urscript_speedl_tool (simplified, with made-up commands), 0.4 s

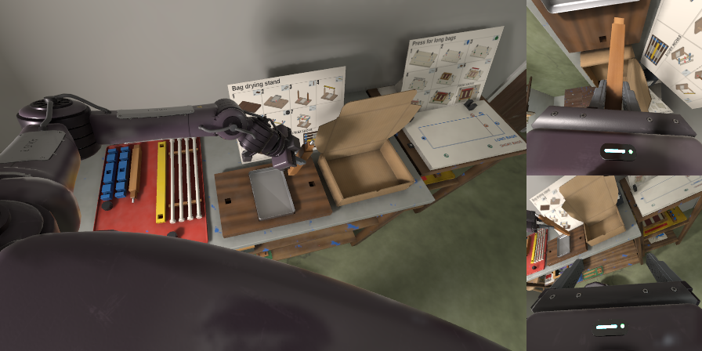R 579 401 32, -21 64 74, 96 26 5, 110. L 109 588 401, 61 76 23, -11 -21 97, 26. Base. Head 17 60. Camera 806, 0 87 50, 100 0 0

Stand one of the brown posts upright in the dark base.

right: speedl(in_tool([0.000, 0.001, 0.000, 0.00, 0.00, 0.00]), a=5)
right: rq_move(0)
left: speedl(in_tool([-0.077, -0.016, 0.131, 0.21, -0.16, -0.47]), a=5)
left: rq_move(254)
set_base([0.000, 0.000, 0.000])
set_head([0.00, 0.00])
